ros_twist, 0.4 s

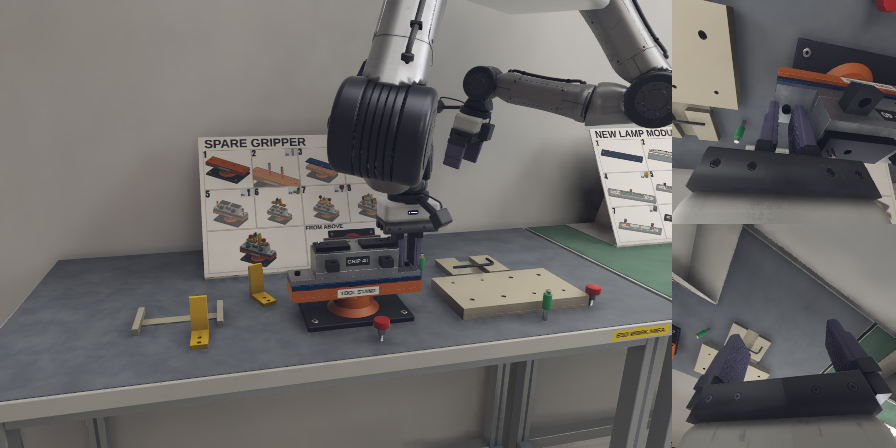R 188 -233 209, 23 0 -97, 0 -100 0, 94. L 135 133 89, -1 0 -100, 68 73 0, 16. Base. Camera -242 880 392, 55 -78 -28, -82 -58 0

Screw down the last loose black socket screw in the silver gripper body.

right_twist: {linear: {x: 0.000, y: 0.000, z: 0.000}, angular: {x: 0.00, y: 0.00, z: 0.00}}
right_gripper: {position: 0.094}
left_twist: {linear: {x: -0.021, y: -0.011, z: 0.000}, angular: {x: -0.01, y: 0.02, z: -1.84}}
left_gripper: {position: 0.000}
cmd_vel: {linear: {x: 0.000, y: 0.000}, angular: {z: 0.000}}
